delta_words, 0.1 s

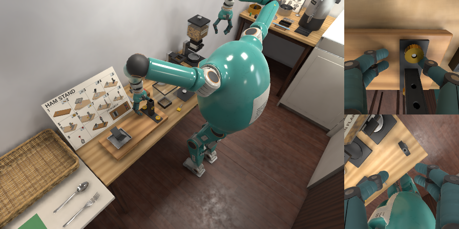R 354 738 1291, -2 100 0, 99 2 12, 44, tips 0 -31 145, 12 30 147, -12 30 147. L -134 1002 820, 14 98 -11, 70 -1 72, 48, tips 0 36 146, 12 -30 147, -12 -30 147. Base. Camera 1059, 3 79 62, 100 -4 0

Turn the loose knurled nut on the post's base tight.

R right 0 open 1t500499500i500500500m500500500 L left 5 down 1 near 12 tipaway 0 close 16t500492499i500500500m500500500 B500500500
